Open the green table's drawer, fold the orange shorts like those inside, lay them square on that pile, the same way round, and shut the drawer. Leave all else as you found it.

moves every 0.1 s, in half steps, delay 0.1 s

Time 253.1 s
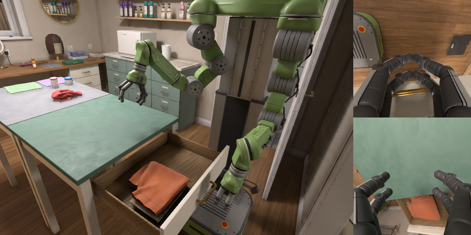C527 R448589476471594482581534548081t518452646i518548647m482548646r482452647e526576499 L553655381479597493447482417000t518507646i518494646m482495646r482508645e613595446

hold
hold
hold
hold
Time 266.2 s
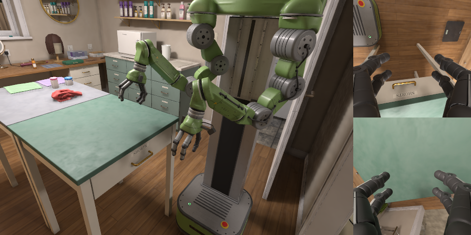C527 R447589477471594483581534548081t518452646i518548647m482548646r482452647e526576499 L514613407480597489446480418080t518548646i518451647m482451647r482548647e592585437

hold
hold
hold
hold
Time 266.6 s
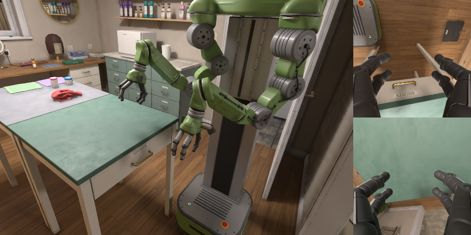C527 R447589477471594483581534548081t518452646i518548647m482548646r482452647e526576499 L514613407480597489446480418080t518548646i518451647m482451647r482548647e592585437

done
